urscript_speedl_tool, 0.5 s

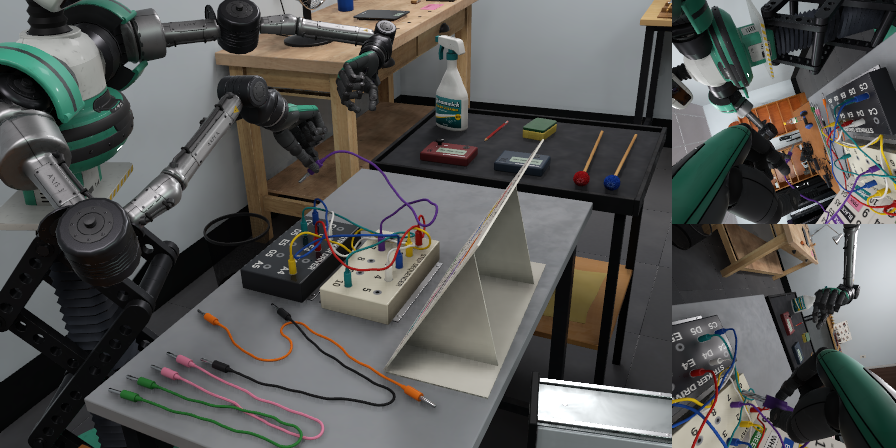R -73 489 1192, 47 88 -1, 17 -8 98, 1, tips 15 36 125, 16 59 127, 6 45 63, -10 43 56, -22 42 51. L 26 476 1451, 24 43 -87, 96 1 27, 8, tips 15 -30 124, 15 -63 125, 6 -43 74, -10 -40 66, -22 -39 59. Base. Camera 1550, -3 46 89, 100 7 0

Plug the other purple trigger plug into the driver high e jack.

speedl(in_tool([0.152, 0.107, 0.027, 0.03, -0.47, 0.08]), a=5) # right
rq_move(255) # right
set_thumb([0.000, 0.000, 0.000]) # right
set_index([0.000, 0.000, 0.000]) # right
set_middle([0.000, 0.000, 0.000]) # right
set_ring([0.000, 0.000, 0.000]) # right
set_little([0.000, 0.000, 0.000]) # right
speedl(in_tool([0.000, 0.000, 0.000, 0.00, 0.00, 0.00]), a=5) # left
rq_move(232) # left
set_thumb([0.000, 0.000, 0.000]) # left
set_index([0.000, 0.000, 0.000]) # left
set_middle([0.000, 0.000, 0.000]) # left
set_ring([0.000, 0.000, 0.000]) # left
set_little([0.000, 0.000, 0.000]) # left
set_base([0.000, 0.000, 0.000])
